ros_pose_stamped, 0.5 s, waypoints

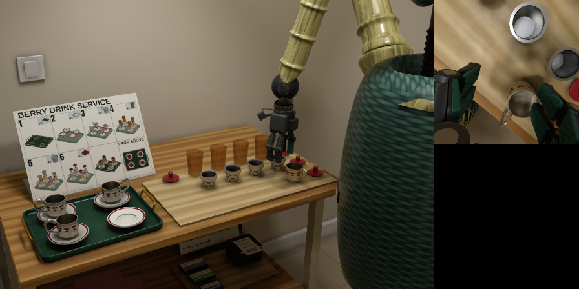R 362 -553 119, 2 1 -100, -38 -92 -2, 78. Base. Camera 269 997 809, 18 -90 -39, -98 -19 0
pose: {position: {x: 0.3618, y: -0.5526, z: 0.1193}, orientation: {x: -0.981, y: 0.194, z: -0.007, w: 0.006}}
gripper: {position: 0.0785}
base: {forward: 0.0000, left: 0.0000, turn_left: 0.000}

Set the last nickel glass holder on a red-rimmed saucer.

pose: {position: {x: 0.3206, y: -0.5742, z: 0.1034}, orientation: {x: -0.977, y: 0.215, z: -0.003, w: 0.002}}
base: {forward: 0.0001, left: 0.0000, turn_left: 0.000}
